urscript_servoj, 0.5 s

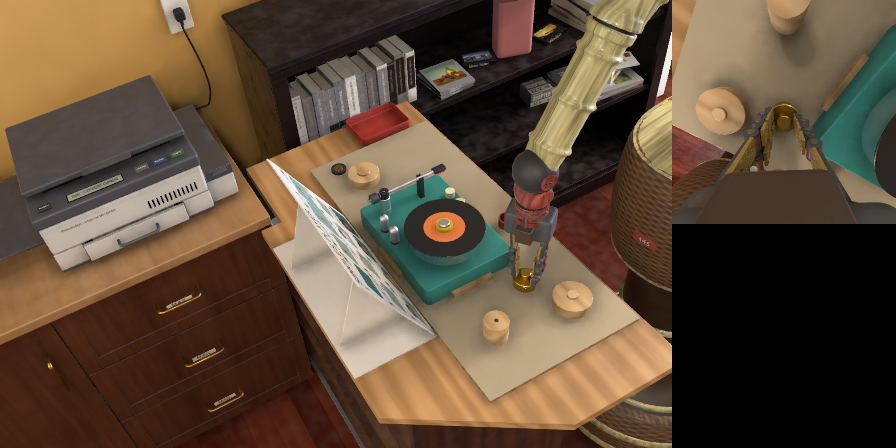R joints 7 13 36 101 0 29 -34, 521 -62 53, 0 0 -100, 45 -89 0, 31. Torso joints 269. Camera 1277 582 1207, -33 -63 -71, -81 57 -13
servoj([0.1292, 0.2340, 0.6284, 1.7625, 0.0056, 0.5093, -0.6003])
rq_move(195)
set_torso([0.269])

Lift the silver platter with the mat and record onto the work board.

servoj([0.1307, 0.1997, 0.6145, 1.7793, 0.0067, 0.5332, -0.6028])
rq_move(194)
